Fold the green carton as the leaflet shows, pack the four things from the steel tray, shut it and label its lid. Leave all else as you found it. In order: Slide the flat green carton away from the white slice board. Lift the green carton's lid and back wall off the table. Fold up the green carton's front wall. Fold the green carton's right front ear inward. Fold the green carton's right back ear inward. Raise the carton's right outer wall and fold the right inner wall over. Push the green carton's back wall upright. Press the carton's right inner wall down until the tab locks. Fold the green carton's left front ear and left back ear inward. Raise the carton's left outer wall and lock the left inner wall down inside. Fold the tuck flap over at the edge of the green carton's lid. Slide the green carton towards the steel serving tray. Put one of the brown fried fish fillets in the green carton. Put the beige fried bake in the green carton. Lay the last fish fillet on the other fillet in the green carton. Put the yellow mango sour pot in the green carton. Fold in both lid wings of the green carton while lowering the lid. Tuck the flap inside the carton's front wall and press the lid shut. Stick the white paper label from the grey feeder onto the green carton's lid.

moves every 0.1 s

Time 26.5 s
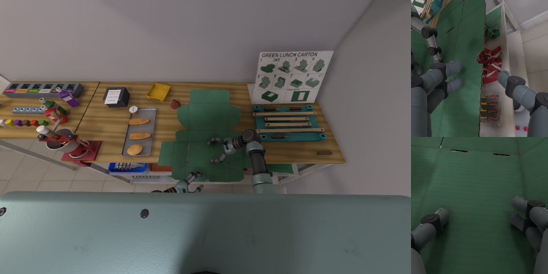C562 R510685327425566499491491599078t500453645i512547646m488547646e556628251 L496689288575548545501567426044t500531645i512470647m488470646e453616197 E501562

Rt500497501 L500499501
hold
Rt500496501 L500500502
Rm500502501 L500500502
Rt500496501 L500500502
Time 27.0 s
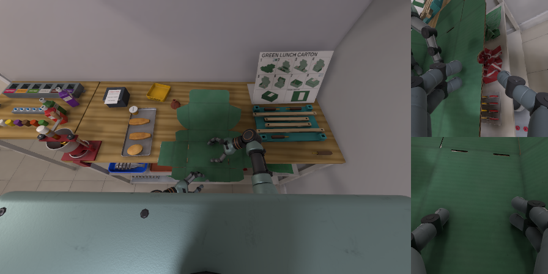C562 R510685327425566499491491599078t500452645i512547646m488547646e556628251 L496689288575548545501567426044t500531645i512470647m488470646e453616197 E501562

hold
hold
Rt500495500 L499500511500501500500
Rm500503500 L498500521
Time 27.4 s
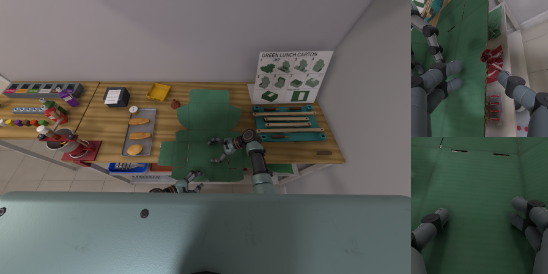C562 R510685328425566499491491599078t500453646i512547646m488547647e556629251 L496689292575548545501567426044t500531645i512470647m488470646e452617198 E501562

L497500526500502500500
Rt500494501 L498499524499502500500
L499494516494500500500
Rm500504500 L499489508488499500500t500504500i500496499m500496500
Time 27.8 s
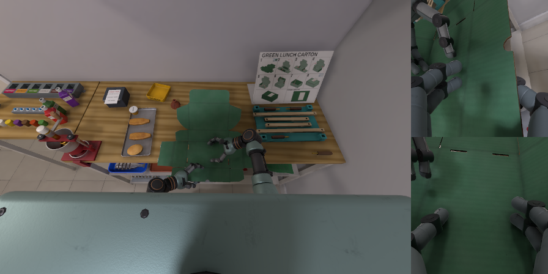C562 R510685327425566499491491599079t500451646i512547646m488548647e556628251 L495688299576551541500563422045t500532645i512470647m488470646e451621205 E501562

Rt500495500 L499484506484498500500
L499481509482498500500t500504500i500496500m500496500
Rm500502499 L499481513481497500500t500506500i500494500m500494500
L499483515480497500500t500505500
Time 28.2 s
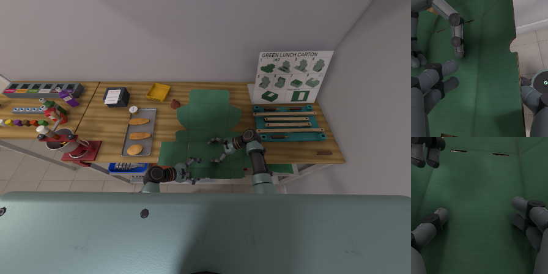C562 R510685327425566499491491599080t500452646i512547646m488549647e556628251 L495681303575559529503541409059t500540646i512465646m488465646e452622209 E501562

L500486516480498500500t500508499i500492500m500492500
L500488517480498499500
L499491518480498499500t500508499i500492500m500492500
Rt500495500m500500501 L498494518480498500500t500505500
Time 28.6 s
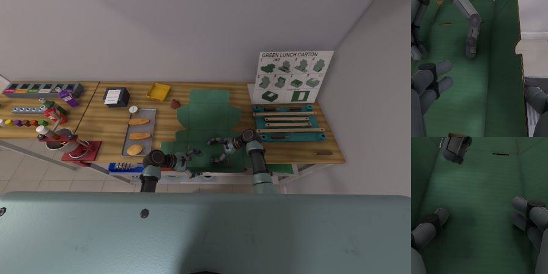C562 R510685327425566499491492599080t500451645i512547646m488549646e556628251 L494677309575565514506514401076t500550645i512457646m488457646e452627221 E501562

L498497518480498500500t500508500i500492500m500492500
Rm500499500 L499499517480497500500
Rm500499500 L499500514480497500500
L499502511480498500500t500499500
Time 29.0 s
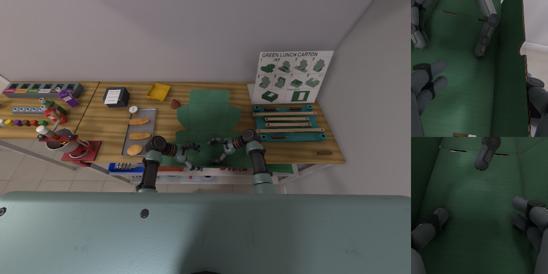C562 R510685327425566499491492599080t500451645i512547646m488549646e556628251 L494678315575566498510486401089t500557645i512451647m488451646e450629236 E501562

L499504509480498500500
Rm500499501 L499505506482498500500t500497500
Rm500498501 L499506502488499500500t500496500
L499507499t500495500
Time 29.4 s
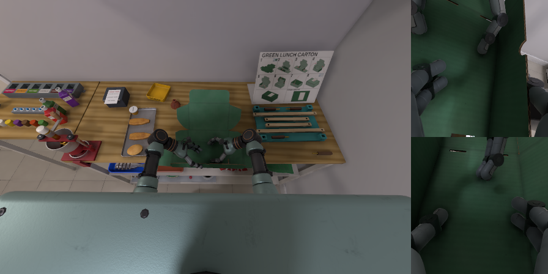C562 R510685327425566499492491599080t500451645i512547646m488549647e556628251 L494680317576564487512466407087t500555645i512450647m488451646e448629246 E501562

L500509497
Rt500496501 L499511495t500495501
L499511495t500495501
Rm500497500 Lt500494501m500498501
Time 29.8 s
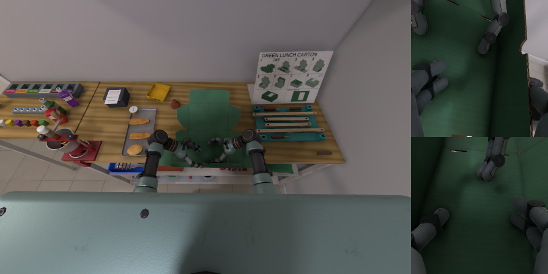C562 R510685328425566499491491599080t500452646i512547646m488549647e556628251 L494681317576564488512468406086t500554645i512450647m488451645e448629247 E501562

L499511495497500501500m500498502
Lt500494501
R501509497 Lt500494501m500497502
R501501497 Lt500493501
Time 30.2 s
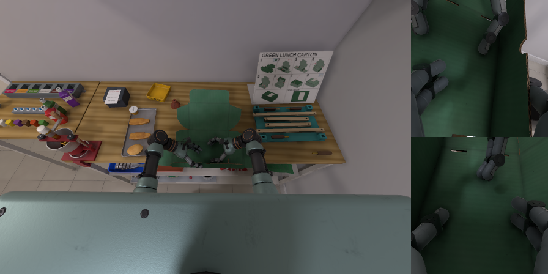C562 R510685328425566499491491599079t500452646i512547646m488548647e556628251 L494681317576564489512469406084t500552645i512450647m488452646e448629246 E501562

R503490496504500498500t500500501i500495500m500495499
R516477494509503497500t500510500i500487501m500489500 Lm500495501
R530466493514506495500t500513499i500487500m500488500
R538462490516507494500i500488500m500488500 Lt500494500m500493501
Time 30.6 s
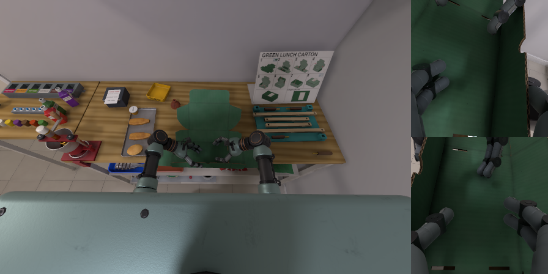C562 R519675325430570512495478598060t500460646i512536647m488537647e559629241 L494681317576564489512469406083t500551646i512450647m488452646e448629246 E501562

R539462489516507494500t500508499i500495500m500495500 Lt500494500
R539468486513506495500t500504500i500497500m500496500 L500511495m500493501
R540474481509504496500t500505500
R541482475t500504499i500495499m500495499 Lm500493501
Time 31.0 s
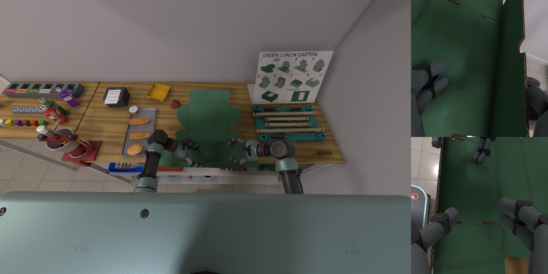C562 R536663319436572529500463593050t500466645i512533647m488532647e576627225 L494681317576564489512469406082t500550646i512450647m488452647e448629246 E501562

R541490472501501500500t500514497i500488498m500489498
R531508477t500503500i500497500m500497500 Lm500492501
R520526485t500498501i500503501m500503501 Lt500496500
R509537494 Lm500492501
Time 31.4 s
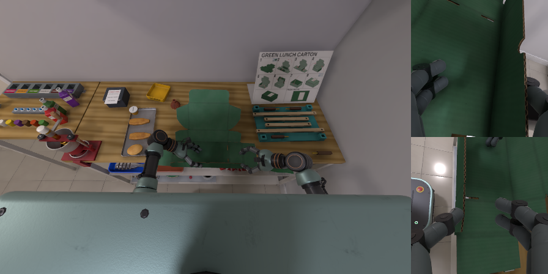C562 R547668310436571529501463593042t500470645i512529646m488529646e597617216 L493681317576564489512469406082t500550645i512450647m488451647e448629246 E501562

R502537503 Lm500492501
R497525519497500500500
R494512534493501500500 Lt500497500m500491500
R486505539490504500500
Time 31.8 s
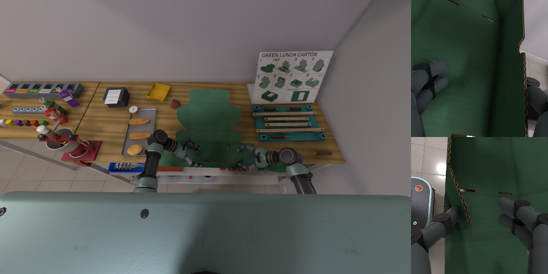C562 R546677319436572526502469595048t500467646i512531647m488532647e589623224 L493681317576564489512469406082t500550645i512450647m488451647e448629246 E501562

R477504535488508500500 Lm500490500
R467504522487511501500
R461504511488513501500t500503500
R473502503493509501500t500504500 Lt500497501
